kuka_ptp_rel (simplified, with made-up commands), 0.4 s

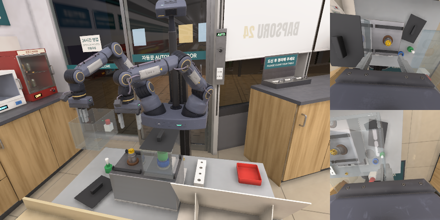R joints 2 28 -12 74 -15 74 -9, 526 -356 1096, 0 0 -100, 0 -100 0, 4. L joints -34 59 3 48 -19 85 39, 551 -89 1090, -1 0 -100, 0 -100 0, 76. Torso joints 575. Base. Camera 1234 288 1460, -89 -27 -37, -26 96 -7

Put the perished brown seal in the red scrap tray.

R: PTP_REL {A1 0.59, A2 0.10, A3 0.04, A4 -0.47, A5 0.39, A6 0.24, A7 -0.72}
R: GRIP(0.0)
L: PTP_REL {A1 1.20, A2 5.97, A3 -0.78, A4 2.26, A5 -0.33, A6 -8.32, A7 0.94}
